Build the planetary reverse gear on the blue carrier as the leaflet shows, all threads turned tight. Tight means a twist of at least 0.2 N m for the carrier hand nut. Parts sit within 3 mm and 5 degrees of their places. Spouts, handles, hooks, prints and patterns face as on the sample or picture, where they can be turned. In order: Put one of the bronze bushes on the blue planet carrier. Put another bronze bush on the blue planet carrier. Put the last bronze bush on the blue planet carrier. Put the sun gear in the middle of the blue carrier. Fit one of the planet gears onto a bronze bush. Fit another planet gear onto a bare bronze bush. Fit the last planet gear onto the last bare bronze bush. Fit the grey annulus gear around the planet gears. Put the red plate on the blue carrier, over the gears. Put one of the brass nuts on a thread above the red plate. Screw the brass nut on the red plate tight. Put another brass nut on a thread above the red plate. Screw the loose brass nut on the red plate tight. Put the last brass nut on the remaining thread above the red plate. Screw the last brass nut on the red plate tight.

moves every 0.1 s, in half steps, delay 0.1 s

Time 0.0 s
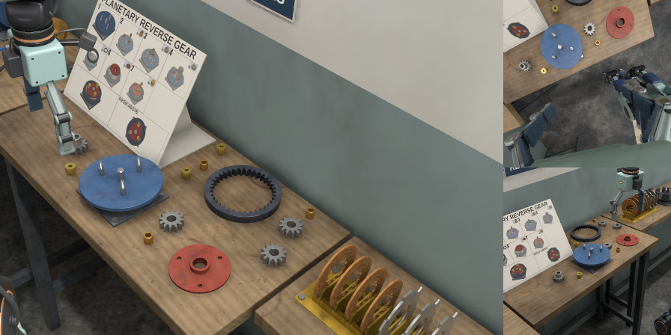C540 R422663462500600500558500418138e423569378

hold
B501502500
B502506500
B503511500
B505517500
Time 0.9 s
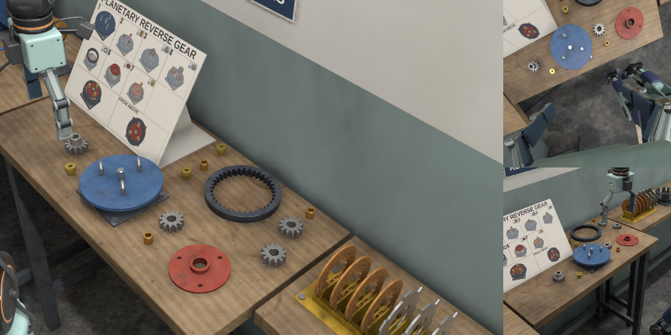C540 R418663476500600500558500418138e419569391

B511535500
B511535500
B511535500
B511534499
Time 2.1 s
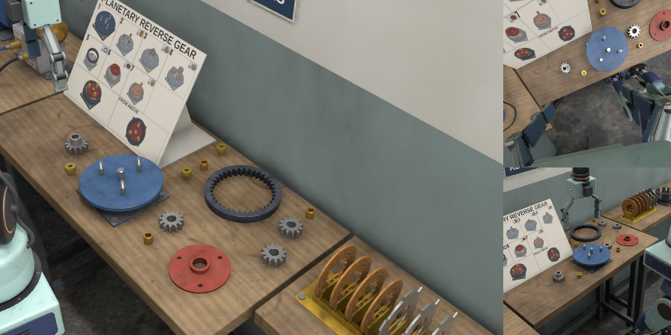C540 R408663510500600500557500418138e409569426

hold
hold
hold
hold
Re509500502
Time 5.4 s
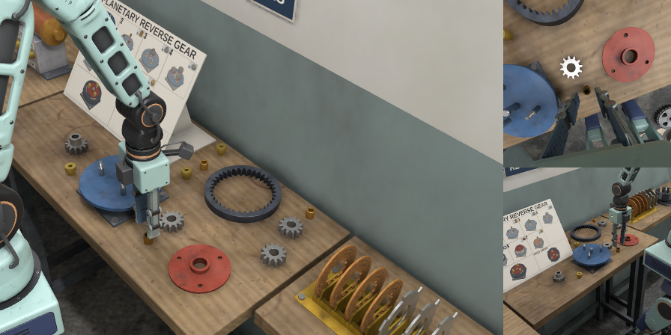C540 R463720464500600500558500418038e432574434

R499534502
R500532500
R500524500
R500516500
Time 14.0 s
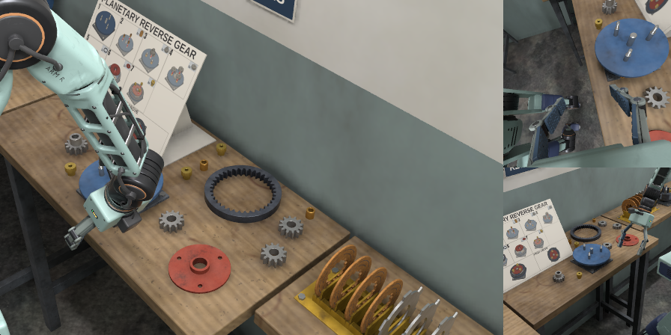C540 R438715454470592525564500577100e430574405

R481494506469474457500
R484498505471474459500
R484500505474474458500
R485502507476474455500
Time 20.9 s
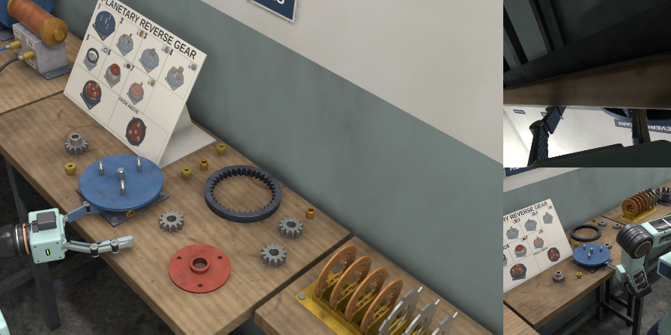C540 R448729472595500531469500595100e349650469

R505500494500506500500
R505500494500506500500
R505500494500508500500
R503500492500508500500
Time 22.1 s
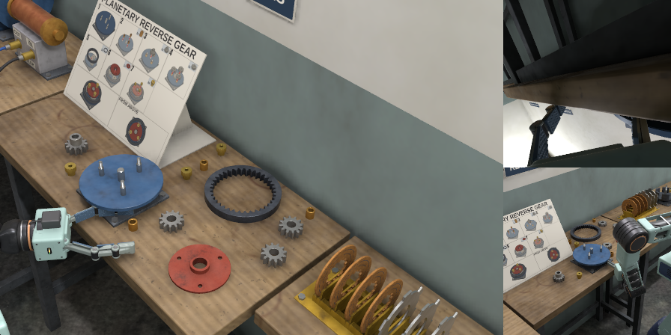C540 R451729468599500517483500599100e354648472

hold
hold
R494500501
R489500502
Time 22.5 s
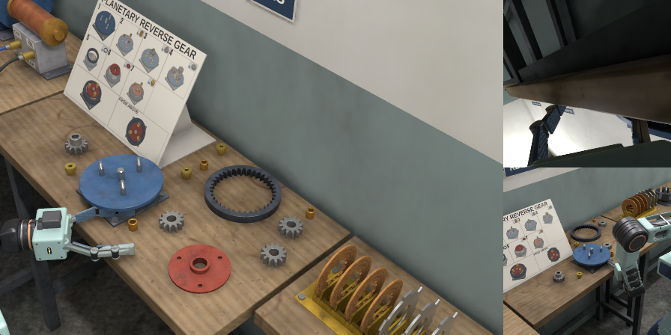C540 R451729468599500516484500599100e354648472

R480500500
R472500497
R462500494
R455500494
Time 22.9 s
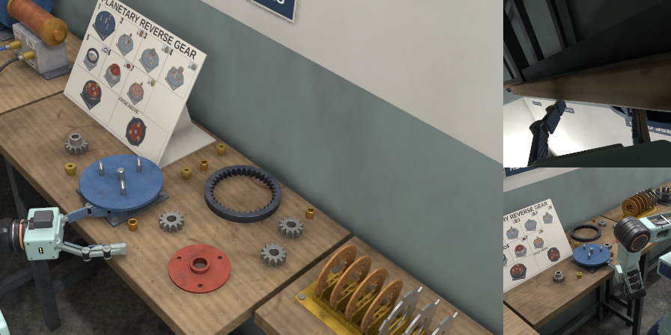C540 R445729467599500516484500599100e351646471

R448500494
R444500491
R442500492
R444498491500502500500
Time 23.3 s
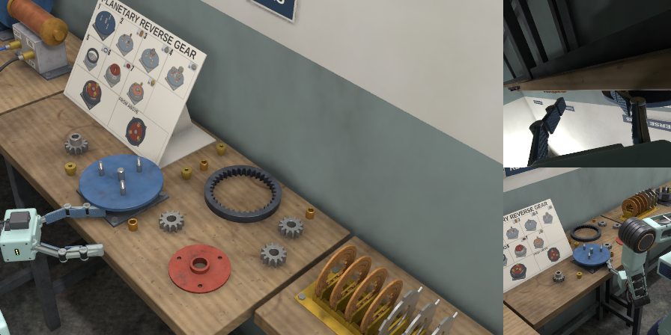C540 R433729465599500516484500599100e346644467

R453494490499504504500
R464490491498508509500
R482480491500516517500
R496472489498522526500
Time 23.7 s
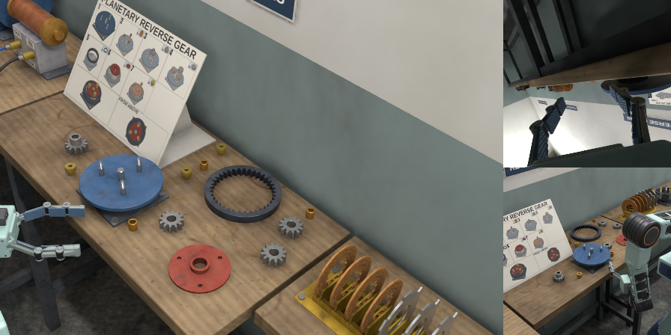C540 R424727463599508510490500600100e347634466

R504464488498530536500
R507460488501536543460
R508460489506540546460
R508464489508540546460
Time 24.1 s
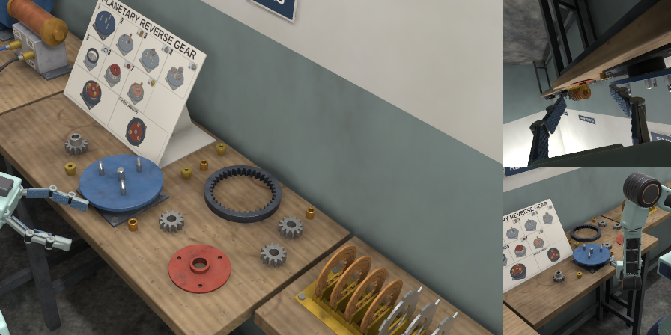C540 R426718461589542483519500598084e368605461

R507468490512540544460
R508474493515540543460
R511478496518540543500
R512482497521540543500
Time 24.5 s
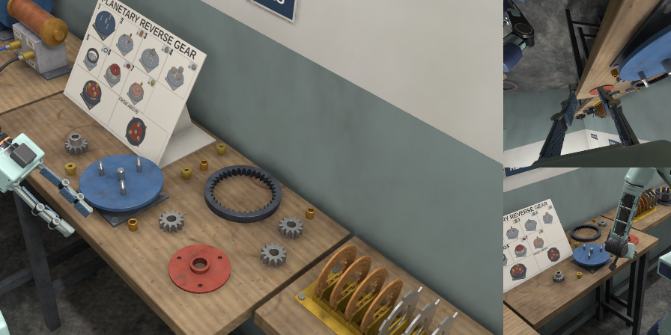C540 R428712459562571467547500588038e390585447

R511486498523538539500
R512490501527538537500
R513496502529540534500
R515500503531540533500
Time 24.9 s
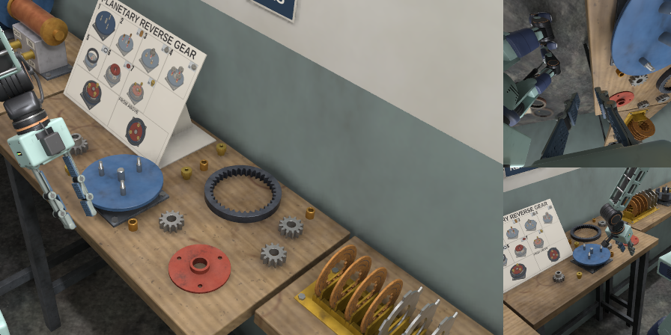C540 R430710459533589469569500573038e403575432

R515504506535538531500
R517506507537538527500
R517508507535534523500
R516510509530528517500
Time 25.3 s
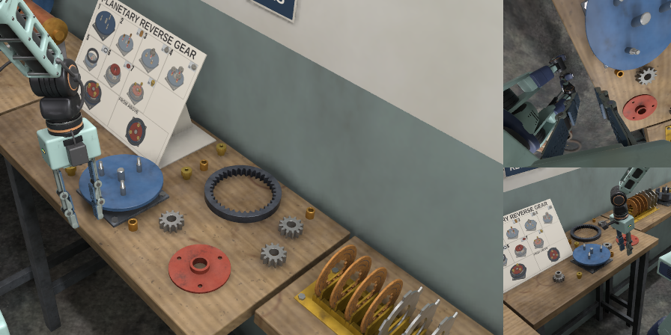C540 R434711461507599488586500551038e410572420

R512508507522520511500
R506506505514514508500
R503504502508506503500
hold
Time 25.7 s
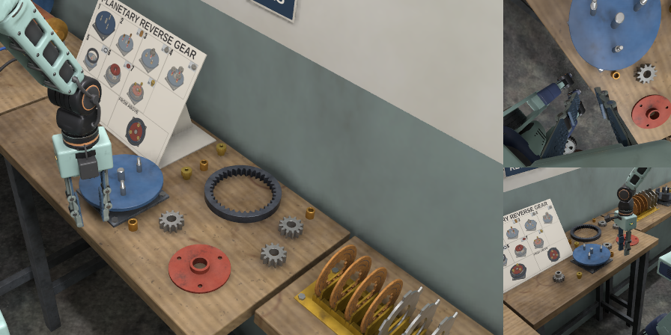C540 R436713462500600500591500541038e412571417

R498500499500500500500
hold
R500500500 B501500500
B510500500
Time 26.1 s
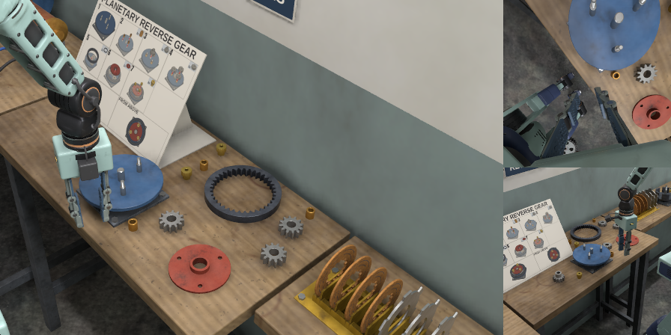C540 R436713462500600500591500541038e412571417

B525500500
B538500500
B543500500
B537500500
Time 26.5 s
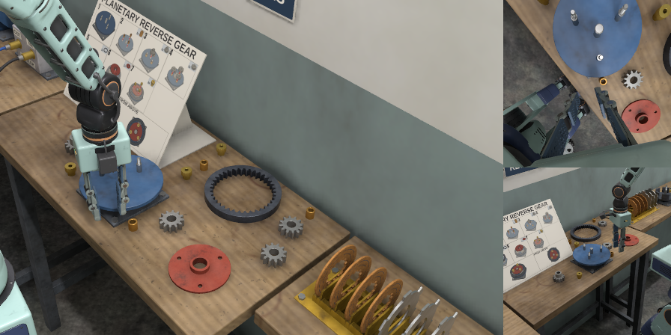C540 R449713471500600500591500541038e424571425

B523500500
hold
hold
hold
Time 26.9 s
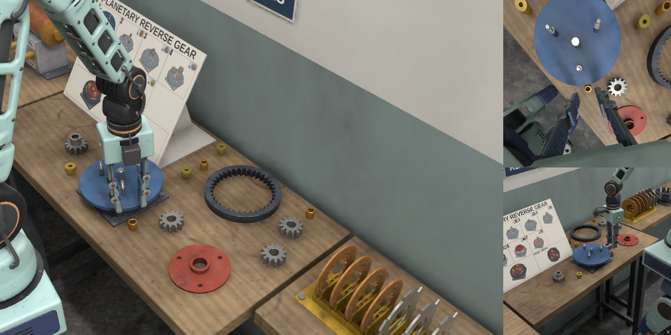C540 R452713473500600500591500541038e429571429

hold
hold
hold
R502514501500500500493
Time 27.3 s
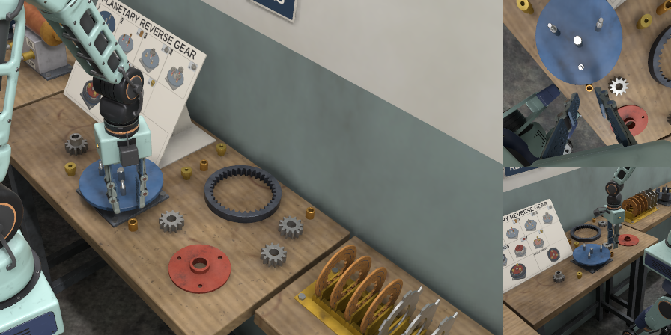C540 R452713473500600500591500541038e428571428

R504528501
R507544500
R507552500
R504548501
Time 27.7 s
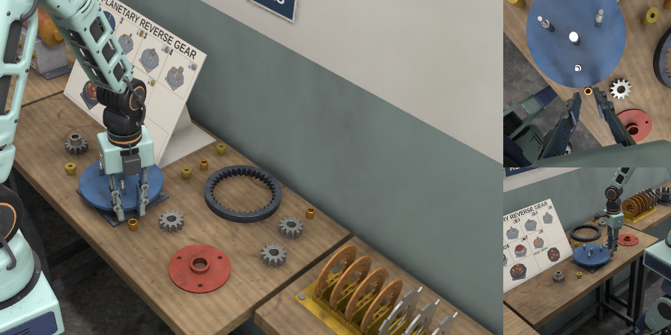C540 R453722473500600500591500541031e434575436

R500536500
R498524499
R500514500
R500506500
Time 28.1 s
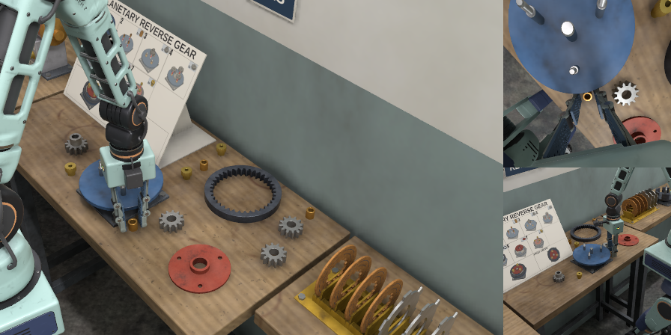C540 R453728474500600500591500541031e437578440

R500502500
hold
R500500500500500500479
hold
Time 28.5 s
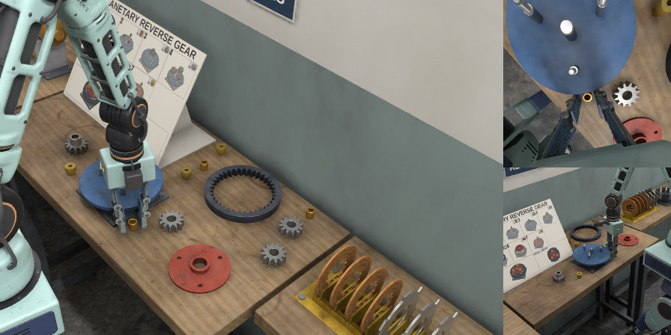C540 R453728474500600500591500541027e437578441

hold
hold
hold
hold
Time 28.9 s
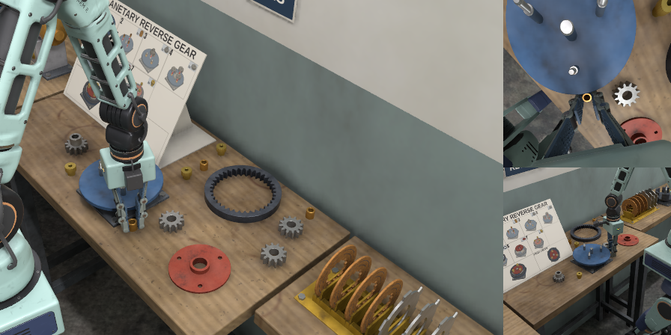C540 R453728473500600500591500541019e437578441

R500498500
R500488500
R500476500
R500456500500502500500
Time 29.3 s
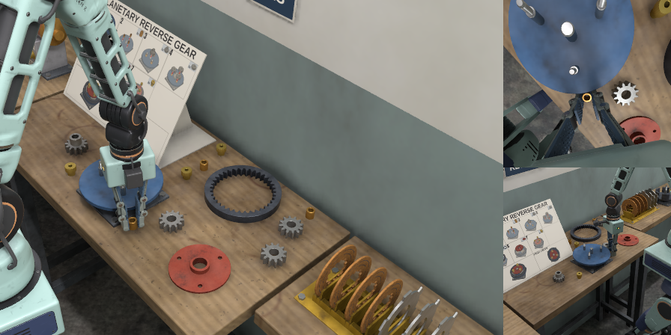C540 R453725473500600500591500541019e436577439

R500438500500508500500
R499430502500520500500
R497436508500530500500
R493442520500536500500
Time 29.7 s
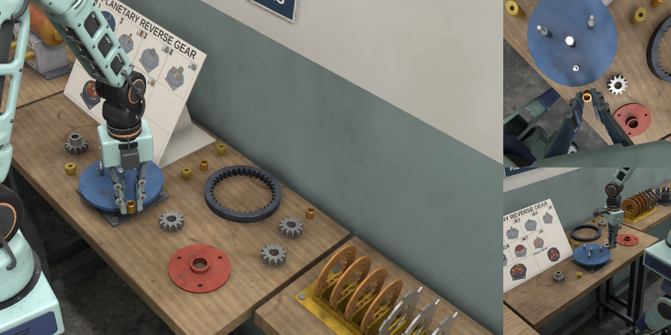C540 R453711474500600501596499528019e428571428

R487450528499536502500
R480464540499536502500
R477480548500536500500
R478496546500530500500
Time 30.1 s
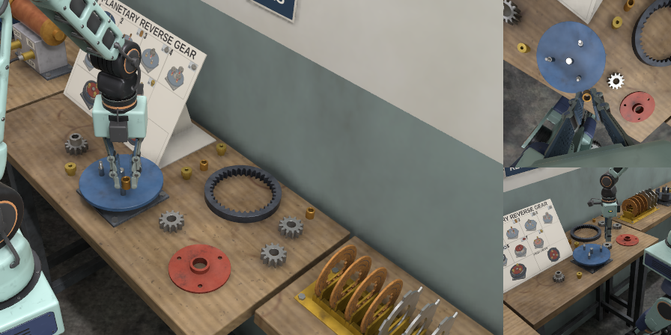C540 R449703482500600500600500501019e424570427

R483508540500522500500
R489514524502512501500
R497514508
R500508500
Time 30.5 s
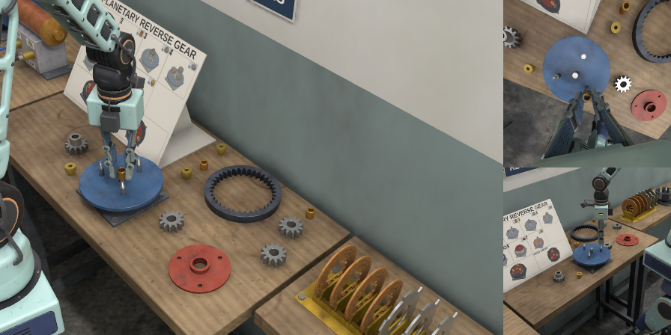C540 R446705488500600500599500490019e425571432

hold
hold
hold
R500502500
R498504499
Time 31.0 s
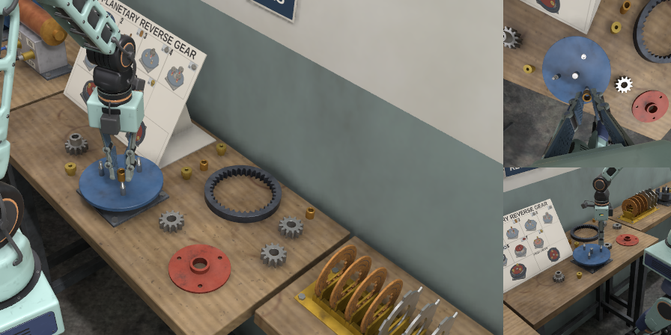C540 R446706488500600500599500490019e425571432

R498506499
R500508500
R500510500
R500510500
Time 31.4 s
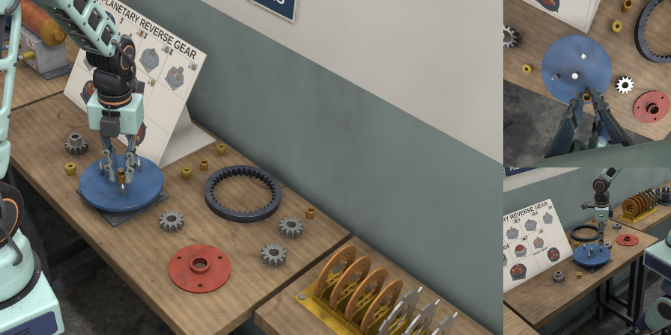C540 R446708488500600500600500490019e425572433

R500510500
R500510500
R500510500
R500510500
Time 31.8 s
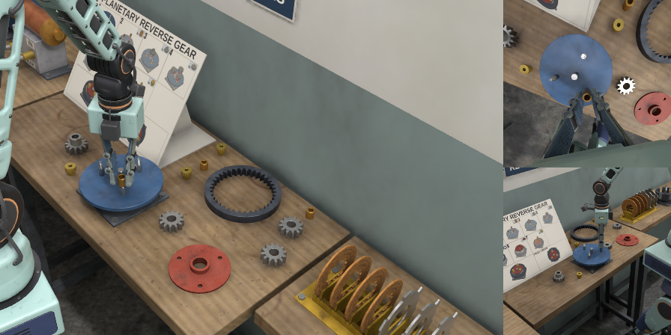C540 R446710488500600500600500490019e426573435

R500510500
R500510500
R500510500
R500508500
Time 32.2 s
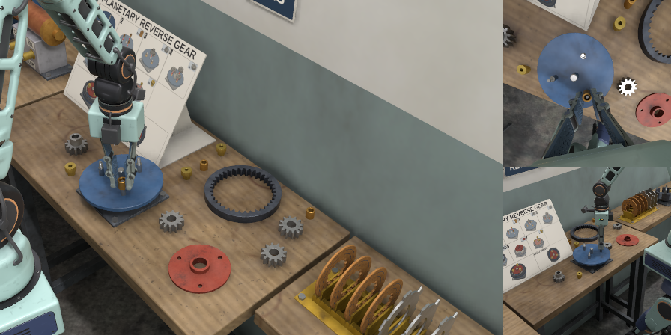C540 R446712488500600500600500490019e427573436

R500508500
R500510500
R500510500
R500510500
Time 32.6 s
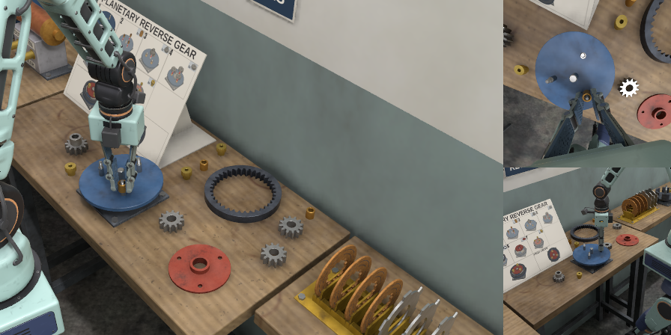C540 R446714488500600500600500490019e428574438

R500510500
R500510500
R500508500
R500506500
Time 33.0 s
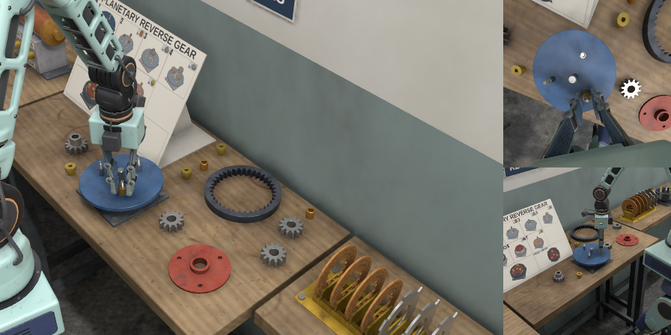C540 R446716488500600500600500490019e428575439

R500504500
hold
hold
R500500500
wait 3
R500500500500500500515
hold
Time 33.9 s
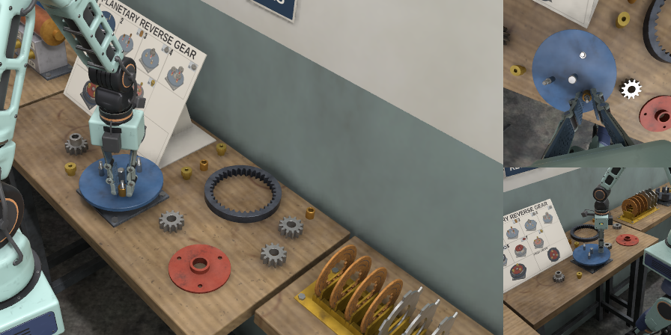C540 R446716488500600500600500490023e428575439

hold
hold
R500496500
R500486500
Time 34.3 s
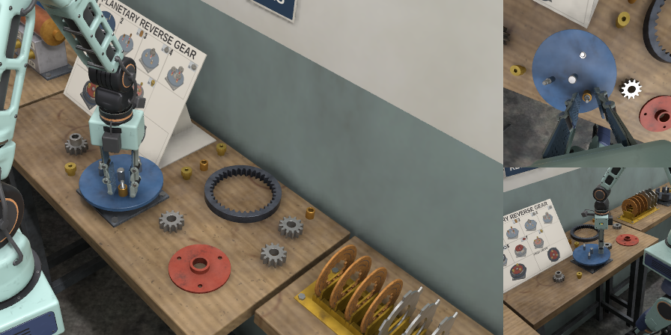C540 R446716488500600500600500490034e428575439

R500470500
R502448501
R512442511500504500504
R533456532498512499500
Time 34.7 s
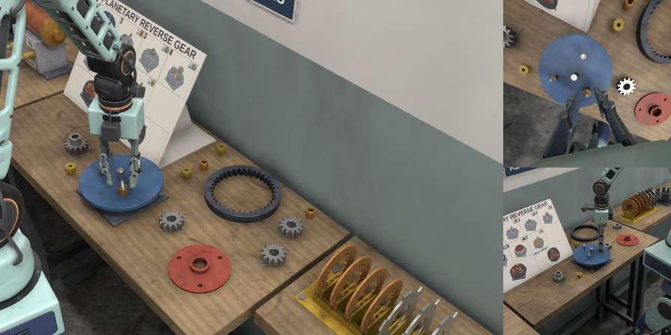C540 R447706489500600501599500489034e426572433

R557474554498520499500
R572490568500528500500
R578498573500534500500
R578502573500536500500
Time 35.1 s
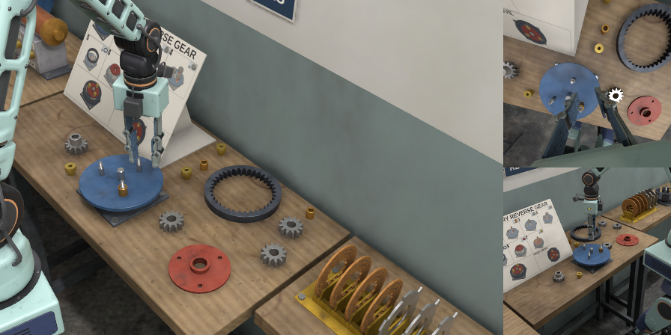C540 R461703502500600500595500470038e431577442

R579502575501536498500
R577506574501534498500
R575518570501534498500
R567536564503532500500
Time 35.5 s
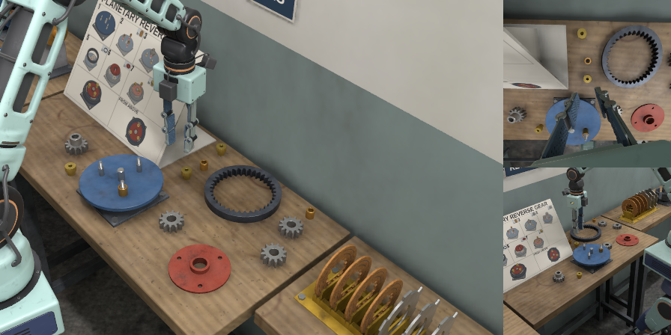C540 R478705518500600499584500446038e440588455

R554548552503528500500
R532552531501518498500
R517548515502508497500
R505534504
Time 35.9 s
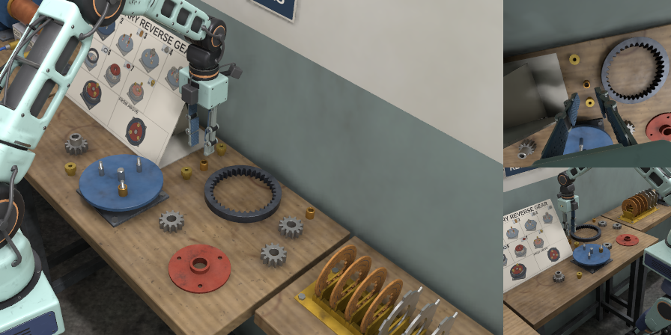C540 R486716526500600499575500434038e446599464

R500520500
R498508499500500500500
hold
hold
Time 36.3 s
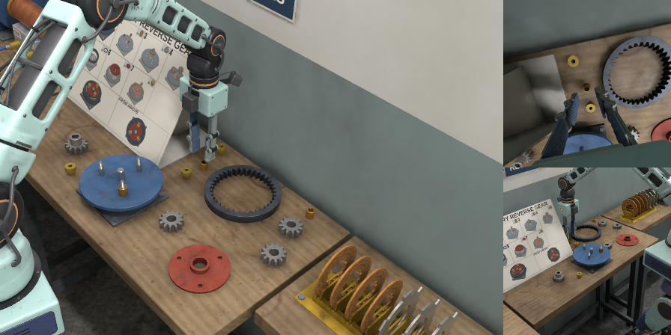C540 R486718526500600500575500434038e446600465

R503508502
R505520504
R505530506
R504534505
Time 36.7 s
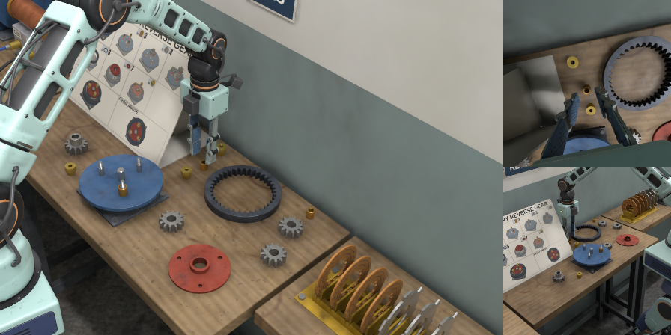C540 R487721527500600500575500434038e447602466

R502532501
R500526500
R500518500
R500510500
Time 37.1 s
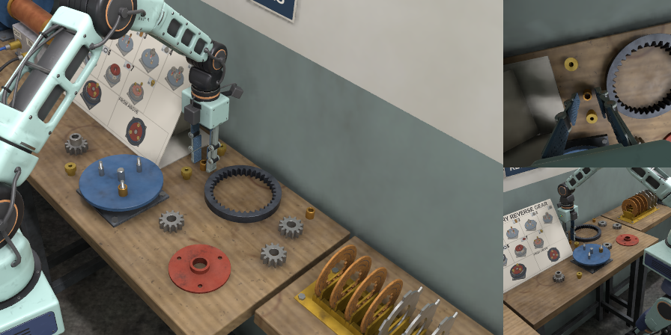C540 R487727527500600500575500434038e448605468

R500504500
hold
R500500500500500500472
hold
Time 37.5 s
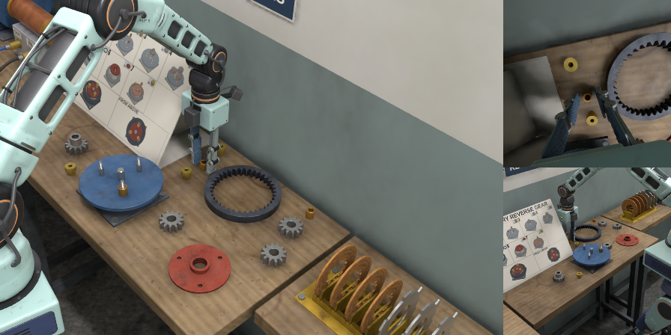C540 R487728527500600500575500434038e448606468

hold
hold
hold
hold
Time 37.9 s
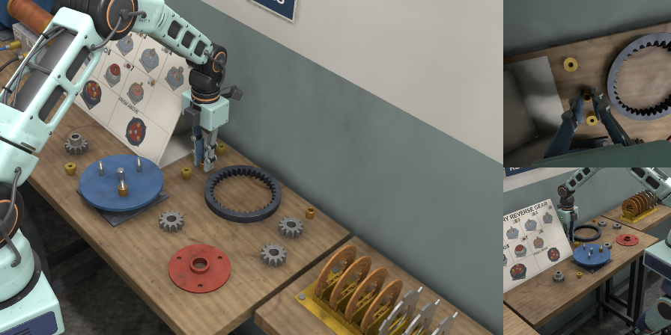C540 R487728527500600500575500434019e448606468

R500498500
R500490500
R500476500
R500454500
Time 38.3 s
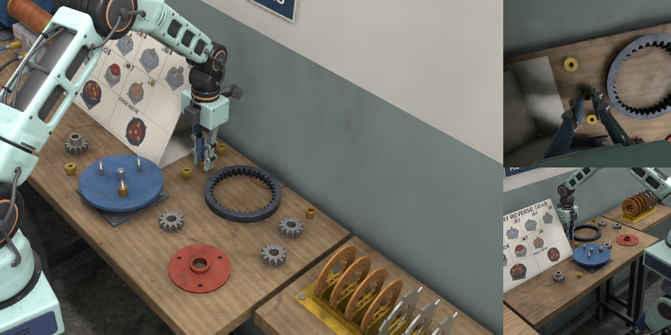C540 R487725527500600500575500434019e448604467

R497434498
R483420490
R464416481
R441430469
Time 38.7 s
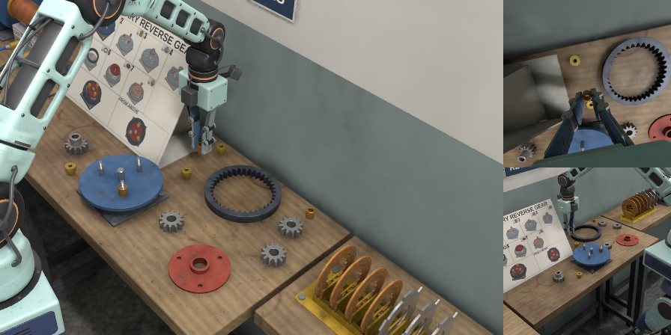C540 R483709525500600500575500434019e443594461

R423452460
R413476453
R411490452
R419498455
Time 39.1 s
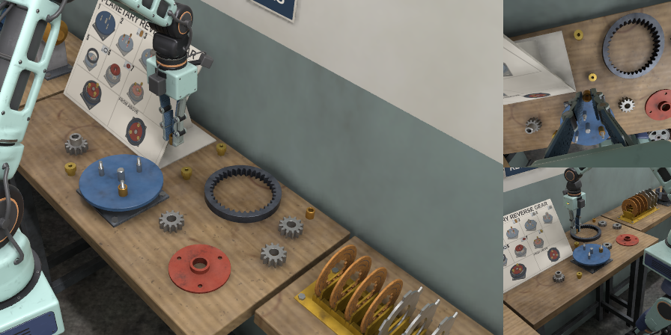C540 R465702515501600500575500434019e432582451

R430500463
R444506471
R460512480
R478516489
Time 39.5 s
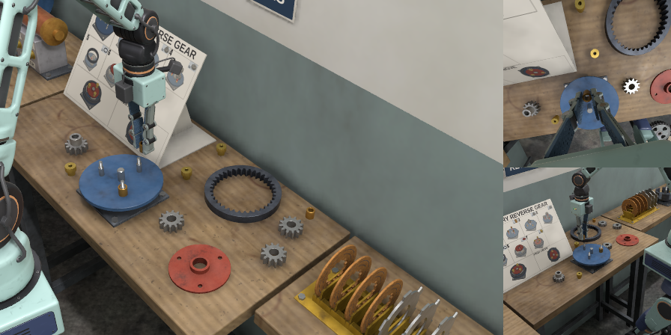C540 R453704508500600500575500434019e427578446

R491514496
R498508499
hold
hold
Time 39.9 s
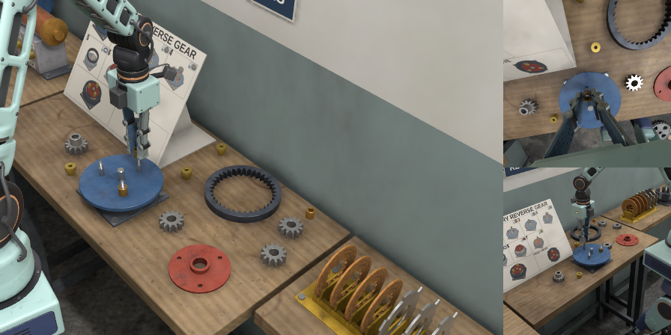C540 R452706508500600500575500434019e427578446

R500502500
R500504503
R500506503
R500508500
R500510500
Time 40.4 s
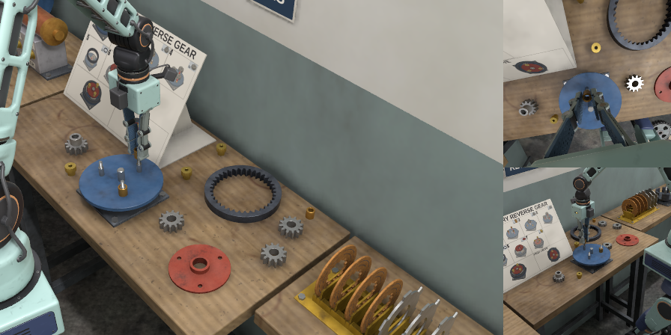C540 R452707508500600500575500434019e427579447

R500510500
R500510500
R500510500
R500510500
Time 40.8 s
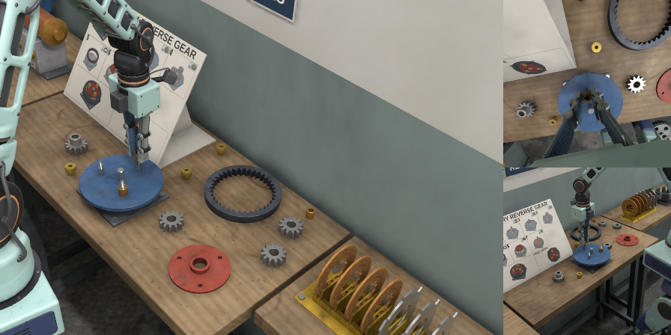C540 R452709508500600500575500434019e427580449

R500510500
R500510500
R500510500
R500510497
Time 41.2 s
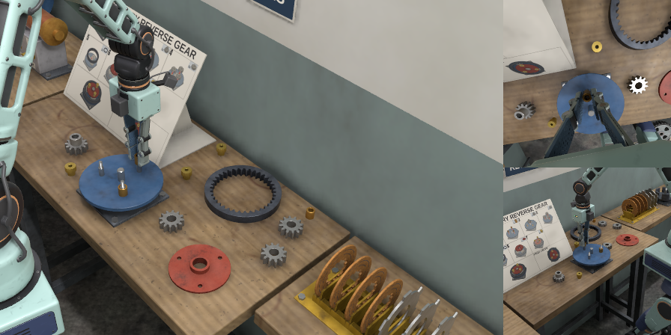C540 R452711508500600500575500434019e428580450

R500510500
R500512500
R500510500
R500510500
